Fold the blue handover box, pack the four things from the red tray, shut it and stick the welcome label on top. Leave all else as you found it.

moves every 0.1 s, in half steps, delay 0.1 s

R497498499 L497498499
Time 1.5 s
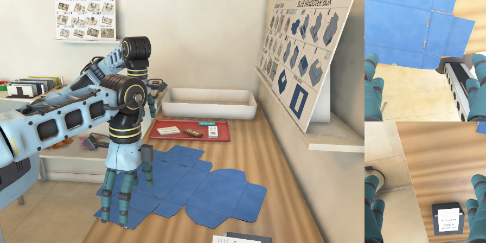C521 R476593377500600500528500596112t519434631i519566631m481566631r481434631e419550326 L469583467500600500472500404112t519566631i519434631m481434631r481566631e425557523

R497494499 L497494499
R497482499e501484502 L497482499e502482499
R497466499e500466500 L496464497e502464499
R497448499e501450502 L496446497e502448499
R496434497e502444504 L496434497e501440497
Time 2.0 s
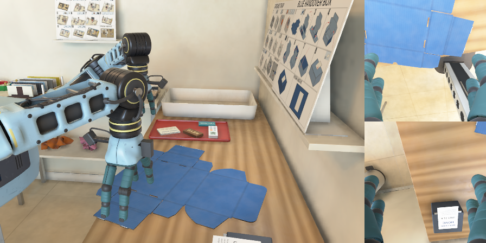C521 R476589377500600500528500596112t519434631i519566631m481566631r481434631e419548327 L469579467500600500472500404112t519566631i519434631m481434631r481566631e425554523

R496434497e502444504 L497434499e501440497
R497438499e501446502 L497440499e501442497
R497446499e501448502 L497446499e500444500
R497448499e501448502 L497446499e500446500
R496448497e500448500 L497446499e500446500
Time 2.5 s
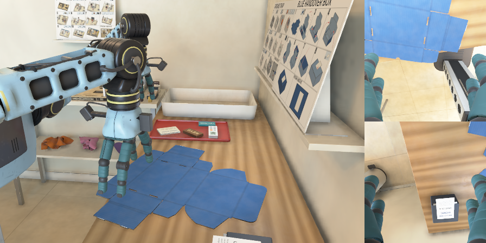C521 R476576377500600500528500596112t519434631i519566631m481566631r481434631e419536327 L469566467500600500472500404112t519566631i519434631m481434631r481566631e425542522

R496454497e502450499 L497452499e501450502
R496468497e501462497 L497468499e501462502
hold
hold
hold
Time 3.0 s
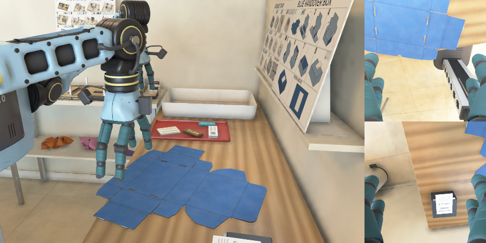C521 R476569377500600500528500596112t519434631i519566631m481566631r481434631e420526326 L469559467500600500472500404112t519566631i519434631m481434631r481566631e425533523

hold
hold
hold
B499503499
L496498497 B498510498
B496517497
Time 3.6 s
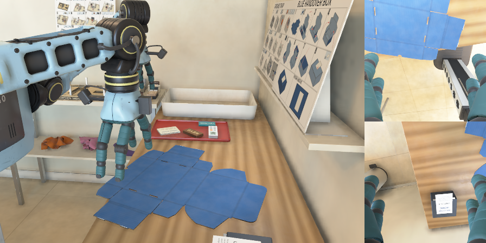C521 R476569377500600500528500596112t519434631i519566631m481566631r481434631e419526327 L469559467500600500472500404112t519566631i519434631m481434631r481566631e425533523

B495524496
B493531495
B492537494
B491543493
B490548492
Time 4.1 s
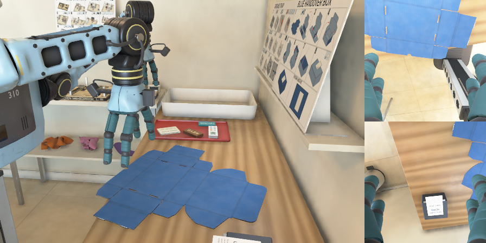C521 R476569391500600500530500595112t519434631i519566631m481566631r481434631e419526340 L471559481500600500470500405112t519566631i519434631m481434631r481566631e428533536

B488552491
B488556491
R496498502 B487560490
B487562489
B486564489
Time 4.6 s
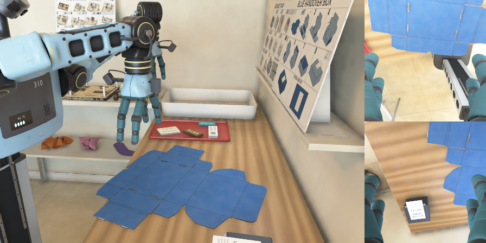C521 R478569418500600500533500594112t519434631i519566631m481566631r481434631e419526367 L476559508500600500467500406112t519566631i519434631m481434631r481566631e434533563

B486565489
B486565489
B487564489
B487563490
B487561490
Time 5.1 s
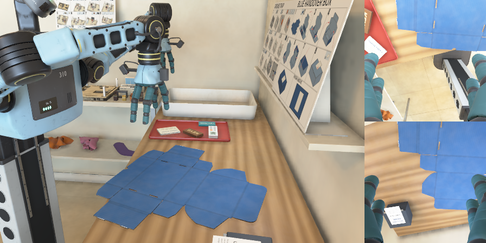C521 R480569445500600500537500593112t519434631i519566631m481566631r481434631e420526400 L482559535500600500464500407112t519566631i519434631m481434631r481566631e443532595

B487557490
B488553491
B489549492
B491544493
B492539493
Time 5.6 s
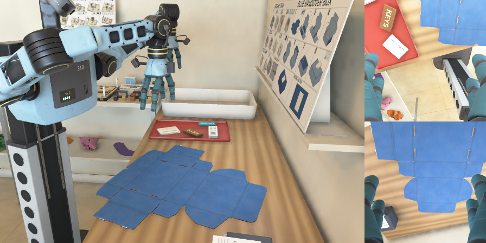C521 R484569474500600500540500592112t519434631i519566631m481566631r481434631e422526428 L489559563500600500460500408112t519566631i519434631m481434631r481566631e452532622

B493532494
B494526495
B496519497
B498512498
hold
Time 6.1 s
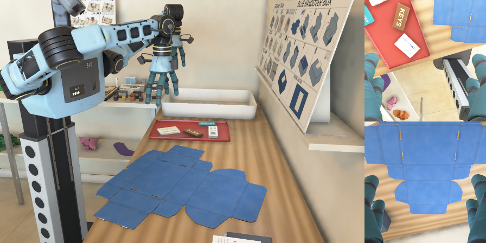C521 R486569486500600500542500591112t519434631i519566631m481566631r481434631e423526443 L493559576500600500458500409112t519566631i519434631m481434631r481566631e457532637

hold
hold
hold
hold
hold
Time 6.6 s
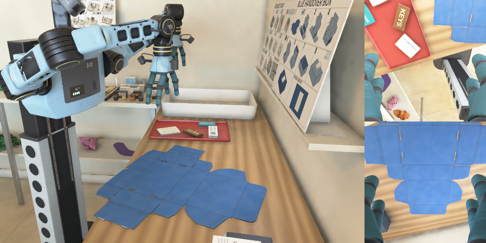C521 R486569486500600500542500591112t519434631i519566631m481566631r481434631e423526444 L493559576500600500458500409112t519566631i519434631m481434631r481566631e458532638

hold
hold
hold
hold
hold
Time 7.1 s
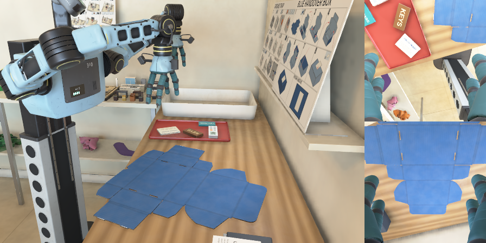C521 R486569486500600500542500591112t519434631i519566631m481566631r481434631e423526444 L493559576500600500458500409112t519566631i519434631m481434631r481566631e458532638

hold
hold
hold
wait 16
L496502495
L495508489496498502500
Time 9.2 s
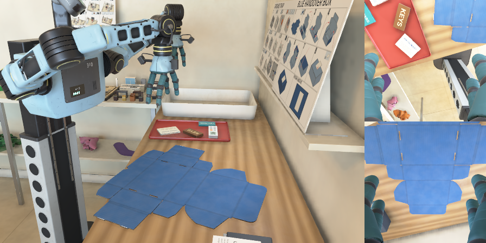C521 R486569486500600500542500591112t519434631i519566631m481566631r481434631e423526444 L493559576500600500458500409112t519566631i519434631m481434631r481566631e458532638

L494518478492498506500
L492528468487496510500
L488540457481494516500e514520498
L483550446475490518500e516532501
L476558436471486523500e518538500
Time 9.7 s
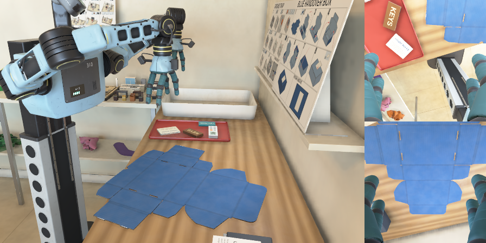C521 R486569486500600500542500591112t519434631i519566631m481566631r481434631e423526444 L492563572496600495460494409112t519566631i519434631m481434631r481566631e459534637

L470562428467482529500e515542504
L463564422463476535500e512544506
L457564419461468543500e510550506
L454562416459462548500e504552509
L452556417459454555500e499554512
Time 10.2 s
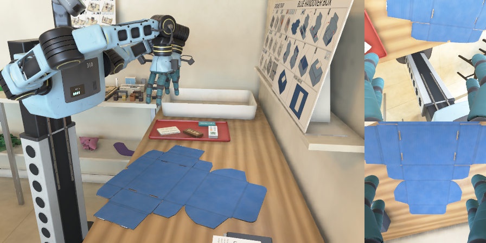C521 R486569486500600500542500591112t519434631i519566631m481566631r481434631e423526444 L486577555476592469479464409112t519566631i519434631m481434631r481566631e463542638

L453550418460444561500e492556515
L457542423464436568500e485554520
L469528420463428575500e483546519
L501494395452420587500e500532504
L550452366444414593500e532518478
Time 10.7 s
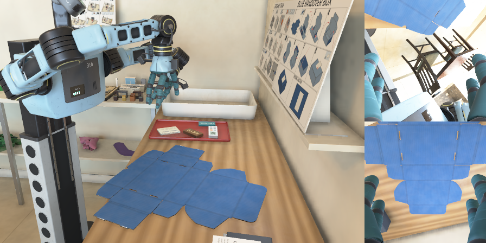C521 R486569486500600500542500591112t519434631i519566631m481566631r481434631e423526444 L476587537460563433536444425112t519566631i519434631m481434631r481566631e461553641

L604432349443408591500e561510451
L646448354455402588500e573510430
L668490372474398585500e574514423
L665544396496398586500e573516415
L642586417516404585500e565516408
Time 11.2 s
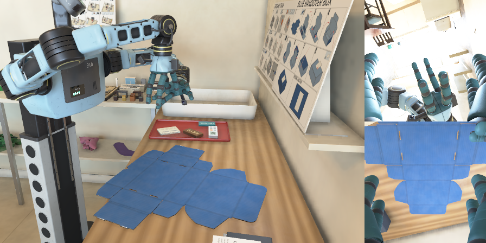C521 R487569486500600500542500591112t519434631i519566631m481566631r481434631e423526444 L498577506492515401596474488112t519566631i519434631m481434631r481566631e473555630

L605614433531416585500e557518405
L565622445543432581500e550518404
L530622460552444577500e542514405
L507618486563452572500e531516417
L503602525567456561500e520522435
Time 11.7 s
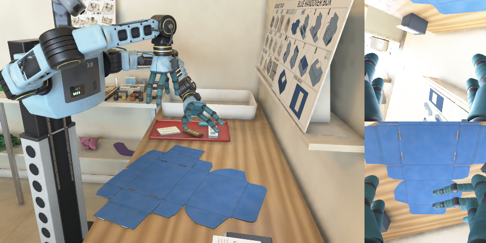C521 R486569486500600500542500591112t519434631i519566631m481566631r481434631e423526444 L521599492531544415585528545112t519566631i519434631m481434631r481566631e484558611

L505580562567462553500e510530460
L506560588563468543500e503532479
L501546601558474539500e499534489
L494534600553478537500e498530492
L484526594548484537500e497532493
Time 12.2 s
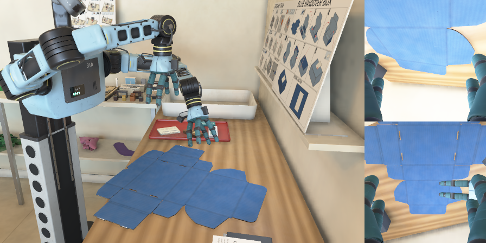C521 R486569486500600500542500591112t519434631i519566631m481566631r481434631e423526444 L523618505524586454556526579112t519566631i519434631m481434631r481566631e487564603

L478518585541488536500e497530493
L476510575535492532500e497524495
L474504563529496528500e497520495
L479500550524498522500e499514494
L481500535517498516500e499510494
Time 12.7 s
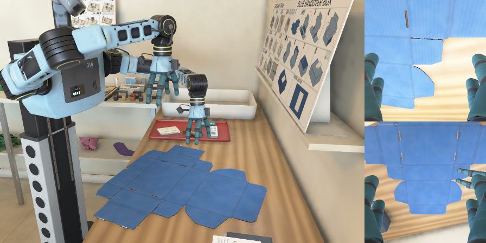C521 R486569486500600500542500591112t519434631i519566631m481566631r481434631e423526444 L519622523503598483544514589112t519566631i519434631m481434631r481566631e486570603

L489498523511498510500
hold
hold
hold
hold
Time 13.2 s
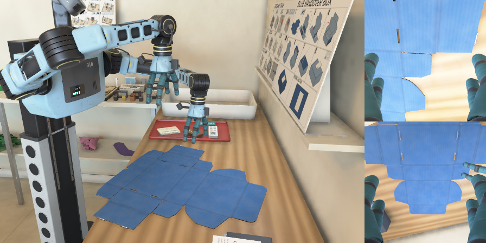C521 R486569486500600500542500591112t519434631i519566631m481566631r481434631e423526444 L516622529496599490542511590112t519566631i519434631m481434631r481566631e485571603

hold
hold
L496498500
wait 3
R489538468502500499500t500506500i500494500m500494500r500506500 L497498499t500494500i500506500m500506500r500494500
R483576435504500498500t500512500i500488500m500488500r500512500 Lt500488500i500512500m500512500r500488500
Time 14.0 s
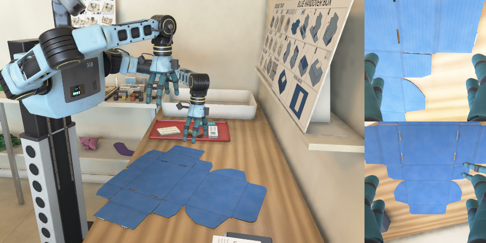C521 R486569486500600500542500591112t519434631i519566631m481566631r481434631e423526444 L516622529496599491542510590112t519566631i519434631m481434631r481566631e485571603

R475606410505500497500t500512500 L496498497500502500500t500488500i500512500m500512500r500488500
R474614404507500497500t500511500i500489500m500489500r500511500e456554421 Lt500489500i500511500m500511500r500489500
R474610408t500511500i500489500m500489500r500511500 Lt500489500i500511500m500511500r500489500
R476604416505500497500t500511496i500489498m500489498r500511498 Lt500489496i500511498m500511498r500489498
R477592427t500511491i500489494m500489494r500511494 Lt500489490i500511493m500511493r500489493
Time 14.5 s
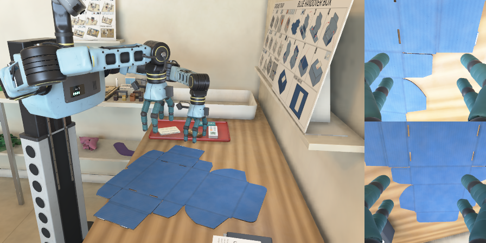C521 R483589470502600504542496591085t519450631i519551632m481551632r481449632e415535429 L516622528495599491542510590085t519550631i519449631m481449631r481551631e485571603

R480580434504502498500t500515484i500488487m500488487r500512487 Lt500485484i500512487m500512487r500488487
R483574440504502498500t500514484i500484483m500484483r500516483 Lt500485484i500516483m500516483r500484483
R483570441504500498500t500512487i500487485m500487485r500513485e473530475 Lt500488488i500514485m500514485r500486485
R483570441504500498500t500507492i500490488m500490488r500510488 Lt500494494i500511489m500511489r500489489
R483570441504500498500t500503497i500496495m500496495r500504495 Lt500498497i500504495m500504495r500496495
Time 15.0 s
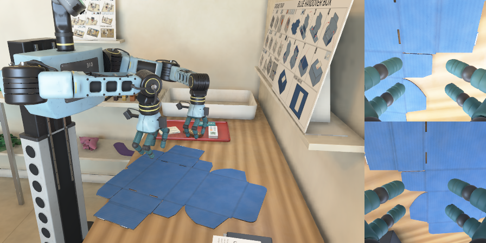C521 R479607455503600507542492590043t519471613i519531617m481531617r481469617e407545420 L516622528495599491542511590043t519528613i519469616m481469616r481531616e485571603

R484570443t500502498i500498497m500498497r500502497 Lt500498498i500502497m500502497r500498497
R485566445503500496500i500498499m500498499r500502499 Lt500499499i500501499m500501499r500499499
R488546461t500505497i500492497m500492497r500508497 Lt500494497i500509496m500509496r500491496
Rt500502499i500497499m500497499r500503499 Lt500498499i500504499m500504499r500497499
Rt500499500i500500499m500500499r500500499 Lt500494496i500509495m500509495r500491495
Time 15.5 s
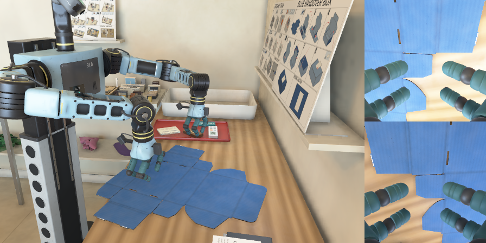C521 R476621444504599510542489590033t519476609i519525610m481525610r481475610e402551416 L516622528495599491542510590033t519525610i519475610m481475610r481525610e485571603

Lt500503501i500497501m500497501r500503501
Rt500498501 Li500496501m500496501r500504501
hold
R498500501
hold
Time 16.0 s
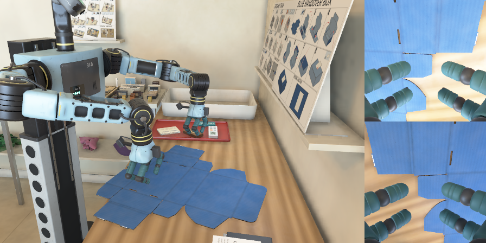C521 R476622443505599509542489590033t519475609i519525609m481525609r481475609e401552416 L516622528495599491542510590032t519525609i519477609m481477609r481524609e485571603

R496500502
hold
hold
R498498501
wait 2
R513532498 L511532490
R528566493 L524566480
R540594490e550538527 L534594473
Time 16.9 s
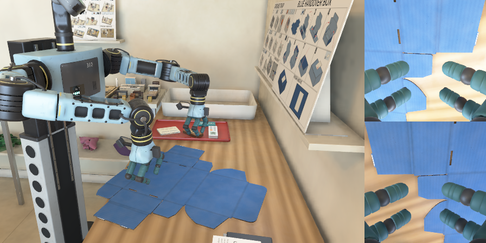C521 R476623443505599509542489590034t519475609i519525609m481525609r481475609e402552416 L516623528496599490542511590033t519525610i519475610m481475610r481525610e485571602

R543600488 L536600472
R540594490 L532594474
R534584493499502498500 L525586477
R525572497 L517572481
R517560499 L509560487
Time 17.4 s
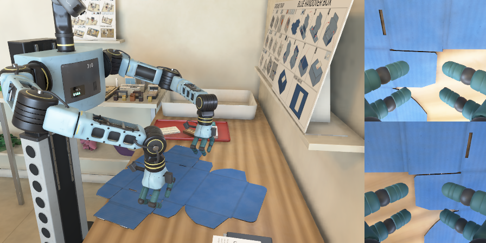C521 R485643441504599510542489590034t519475609i519525609m481525609r481475609e412562422 L523643522494599491542511590033t519525610i519475610m481475610r481525610e485579592

R509546500 L506544493
R503532501 L502534499
R498518501
L498512501
hold
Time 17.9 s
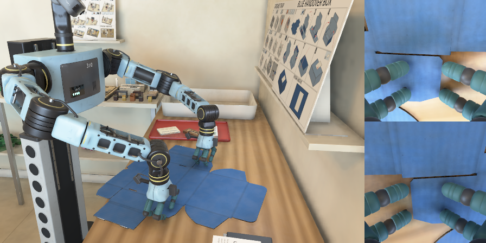C521 R487652440505599509542490590033t519476608i519525609m481525609r481476608e415567426 L525652520496599491543510590033t519524609i519475610m481475610r481524609e484582587

Rt500498502r500498502
Lt500501502r500502502
Rt500498503r500498503 Lt500502502
R501508506 L496508497
R502506513t500497503 L494506492t500502503i500499500r500503503
R504504518t500497503r500497503 L492502488
R506502522t500498503 L491500485
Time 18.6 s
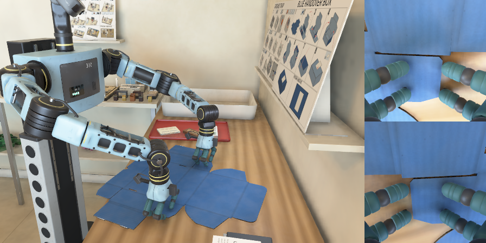C521 R488652440504600509542490590033t519475609i519525609m481525609r481475609e416567426 L525652520496600491543510590033t519524609i519475610m481475610r481524609e484582586

R506496517 L491496486
R504488514 L493488490e503490496
R503480512t500502499i500497499m500497499r500503499 L493480490t500498499i500503499m500502499r500497499
R502474513t500507496i500492497m500492497r500509495 L494472492t500494497i500507497m500507497r500491496
R502464514t500512493i500486493m500486493r500517490 L490464489t500489493i500513493m500512493r500484491
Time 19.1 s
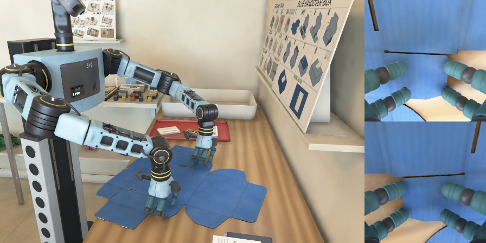C521 R489650443504600509542490590037t519472612i519525609m481525609r481472612e416566427 L524650518496600491542510590036t519528612i519475609m481476610r481528612e485581586

R503460521t500517489i500482488m500482488r500523484 L489460485t500485491i500516490m500516490r500479487
R508458527t500513492i500489493m500489493r500519488 L484458476t500488493i500510494m500510494r500482490
R513462536t500509495i500497499m500498499r500513493e517478512 L480462467t500494497i500500501m500501500r500489495
R517468545t500502499i500506504m500506504r500505498e518480516 L477468460t500500501i500492505m500493505r500497499
R519472549t500499500i500509506m500509506r500500501 L474472455t500502502i500489506m500490506r500500501
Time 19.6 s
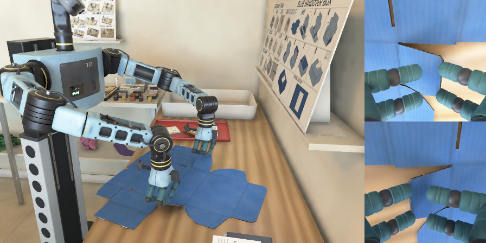C521 R489641444505600509543490590012t519480607i519509601m481509601r481481606e416562426 L524641517496600491542510590015t519521607i519489602m481490602r481521607e486578587

R519474551505500497500t500497502i500515507m500515507r500489506 L472474451495502503500i500492504
R521476554511500495500t500498503m500512505 L471474447489502505500i500495502m500494502r500500501
R523480558516500492500t500497503 L470480446484500508500t500500501i500497501m500496501
R524488560520502491500t500497503 L471488443480500509500t500501501m500497501r500500501
R525496561522502490500r500496501 L471496443478500510500i500498501m500497501
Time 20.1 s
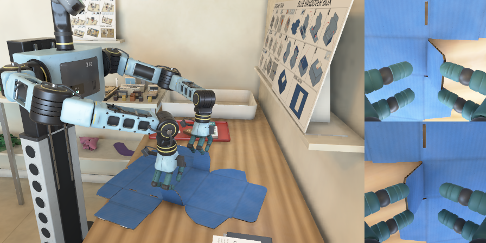C521 R494634454506599513542486590031t519476608i519523609m481524609r481478608e419559428 L519633507494599487543514589027t519522608i519479608m481479608r481523608e486576582

R525506561524502489500t500497503r500496501 L471506443478500510500i500498501
R523518558524500489500r500496502 L472516445476500511500t500502502r500502502
R521530554523500487500r500496502 L473526448476500511500
R516544543519500489500t500496503r500496502 L478538457480500509500t500503502
R511556528514500493500t500495504r500495503e507536514 L485554472486500507500m500499501
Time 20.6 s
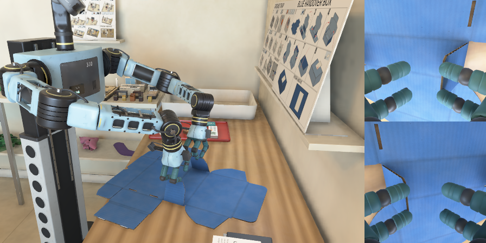C521 R500634467513595528540469586031t519477608i519525609m481525609r481477608e421563431 L513634495487595472541531586028t519521608i519477609m481477609r481522608e485579578

R506560517r500497502 L490560483t500501501i500502500m500503500r500501501e489526490
R502556510r500500499 L491556491t500501501i500498501m500498501r500503501
R500544509r500501499 L494544496t500501500
Rt500500499
R498490505t500501499 L495490498i500497500m500497500r500501500
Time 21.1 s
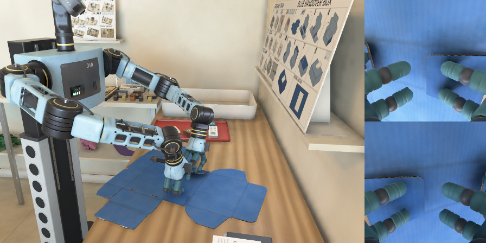C521 R501646470515593534539462584036t519472612i519525609m481524609r481474610e422570433 L512645491483592466539538584031t519524609i519477609m481477609r481524609e482585576

R496442500496500500500t500501499 L497442504505500496500m500497500
R484406485488500503500t500501499 L499406522510500493500
R461392463480500509500t500501499 L503390554520500491500
R430410436475500512500t500501499e460428453 L504410593524500489500m500499500
R397446414477500513500t500501499e430442436 L501446632524500491500i500501500m500500501
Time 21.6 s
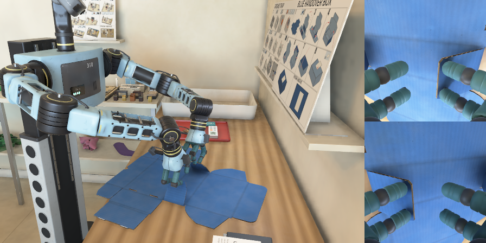C521 R499635468515594530540466585034t519474610i519525609m481525609r481475610e420564429 L512635494486594469540534585034t519525609i519475610m481475609r481525609e485580580

R375484400481500511500e408464431 L495484659521500492500i500501500m500501500e497476621
R365510396483500510500e392484431 L493510672519500493500i500501500m500501500
R364532398485500509500e390498441 L490532671517502494500i500499500
R364554405486500509500e395506455 L485554666515502495500i500499500
R371576410488500508500 L486576657514500498500
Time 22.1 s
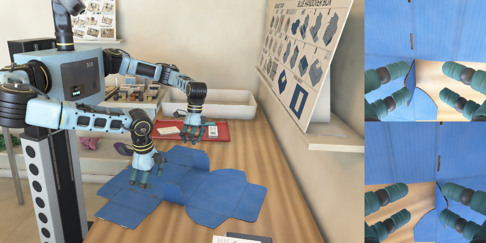C521 R475631447509598516542482589034t519475610i519525609m481525609r481475610e400556415 L512631526493598483542518589033t519525609i519475609m481475610r481525609e483575605

R384596418490500507500 L488596643513500498500
R410588436 L492588610
R447556463495500504500 L495556564
R477524484 L498522528504500498500
hold
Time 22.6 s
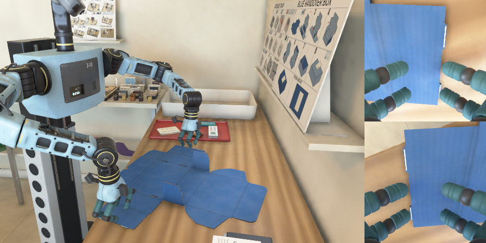C521 R453647432505599510542489590034t519475609i519525609m481525609r481475610e382560410 L510647553495599489543512590034t519525609i519475610m481475610r481525609e475576623

hold
L498498501500500500500
hold
hold
R499506503 L499508498
R500514504 L498514496
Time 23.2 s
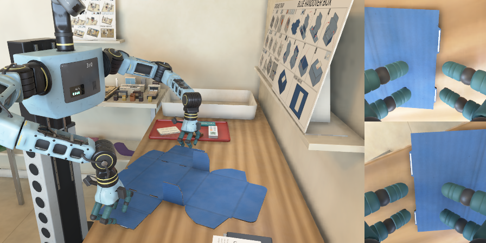C521 R452648431505599509542490590034t519475609i519525609m481525609r481475610e382560410 L510648554495599490543511590034t519525609i519475610m481475610r481525609e474575623

R501520506 L498520496
R503520505 L496520495
R502514510 L494514492
R503506512 L492508488
R503502516 L491502486
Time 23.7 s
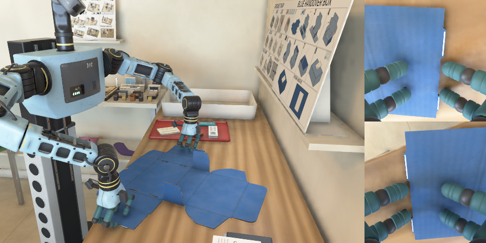C521 R453652432504599509542490590033t519475609i519525609m481525609r481475609e384562410 L510652553495599490543511590034t519525609i519475610m481475610r481525609e475577622

R505500515 L491500486
R504492514 L495492489
R503482512 L495482489
R502474510 L496474491
R502466510r500501499 L493466490
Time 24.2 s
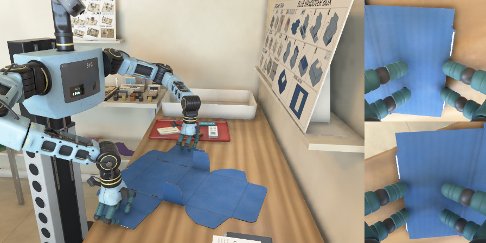C521 R454650434504600509543490590035t519474611i519525609m481525609r481474611e385562411 L509650551495599491542510590035t519526610i519475610m481475610r481526611e475577621

R504462514 L490462487r500498499
R507460519t500503498r500502498e509480500 L488460484t500498499
R509460524r500503498e510482502 L487458477r500497498e509490491
R512460530 L485460472t500497498e512488488
R515460537t500503497r500503497 L481460465e514490482
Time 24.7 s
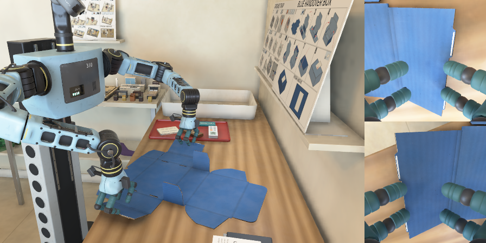C521 R454643436504600509542490590035t519473611i519525609m481525609r481473611e384558410 L508643549496599491542510590036t519527611i519475610m481475610r481527611e476575622

R518462542t500504497 L479464459t500497497r500496497
R521466550507500497500r500503497 L475468452493500503500t500497498
R524472555513500494500 L474472446489500505500r500497498
R526478559516500492500 L471478443484500508500r500498499
R524480555518500491500r500500501 L472480445482502509500
